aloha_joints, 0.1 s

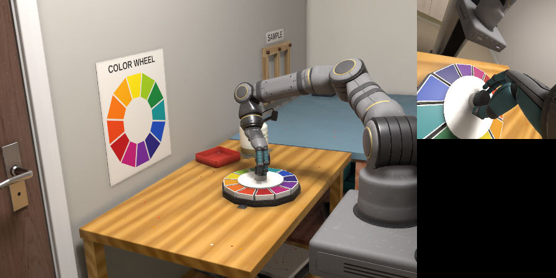R joints 62 68 63 70 -30 98 -130, 436 -162 68, 1 0 -100, -59 81 0, 41, tips 12 12 104, 18 66 105, 3 66 105. Torso joints 533. Base. Camera -119 1016 552, 50 -82 -29, -86 -51 -6
[1.078, 1.181, 1.106, 1.220, -0.525, 1.713, -2.262, 0.51, 0.012, 0.012, 0.104, 0.018, 0.066, 0.105, 0.003, 0.066, 0.105, 0.533, 0.000, 0.000, 0.000]

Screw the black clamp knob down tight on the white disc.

[0.993, 1.194, 1.093, 1.163, -0.614, 1.826, -2.448, 0.51, 0.013, 0.012, 0.104, 0.018, 0.066, 0.105, 0.003, 0.066, 0.105, 0.533, 0.000, 0.000, 0.000]
